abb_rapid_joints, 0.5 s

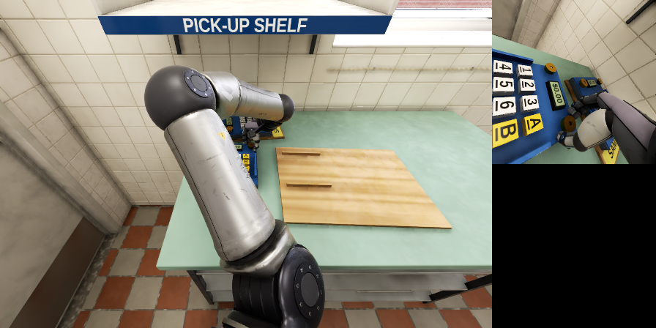R joints 134 17 -84 108 93 -64 -96, 269 -559 40, 3 5 -100, 82 -57 0, 33, tips 13 17 104, 20 62 105, 5 62 105, -8 34 55. Torso joints 583. Base. Head -67 45. Camera 82 -77 459, 28 -65 -70, -92 -39 0
MoveAbsJ [134.5,16.5,-84.4,107.9,92.8,-63.7,-96.2], vmax, fine, tool0;
g_MoveTo 32.9;
Set_thumb [12.6,16.6,104.4];
Set_index [20.5,62.3,105.5];
Set_middle [5.0,61.8,105.4];
Set_ring [-8.3,33.8,55.3];
Set_torso [582.6];
Set_base [0.0,0.0,0.0];
Set_head [-66.9,44.6];

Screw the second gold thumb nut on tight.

MoveAbsJ [138.5,30.5,-82.9,87.1,74.4,-85.5,-126.4], vmax, fine, tool0;
g_MoveTo 32.8;
Set_thumb [12.7,17.2,104.4];
Set_index [20.5,62.4,105.4];
Set_middle [5.0,61.9,105.4];
Set_ring [-8.2,33.8,55.2];
Set_base [-0.1,0.0,0.0];
